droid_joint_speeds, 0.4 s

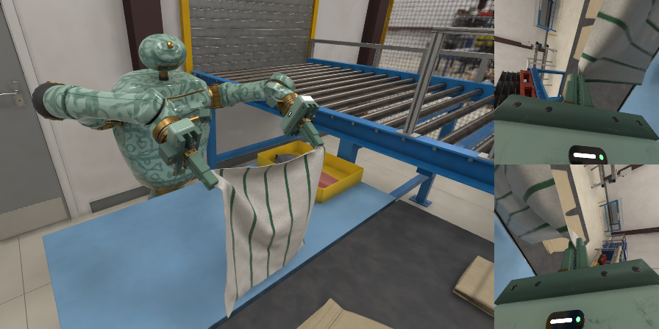R joints 129 32 -112 74 -118 46 -46, 764 -202 375, 86 14 -48, 50 -7 86, 2. L joints 116 23 -89 71 -140 64 -49, 765 115 378, 87 -14 -48, -49 -8 -87, 2. Torso joints 263. Base. Camera 1167 -438 655, -69 56 -46, 62 79 3

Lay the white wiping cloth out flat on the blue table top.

[0.15, 0.28, -0.09, 0.65, -0.13, 0.27, 0.21, 1.00, 0.08, 0.26, -0.13, 0.63, 0.04, 0.31, -0.02, 1.00, 0.000, 0.000, 0.000, 0.000]
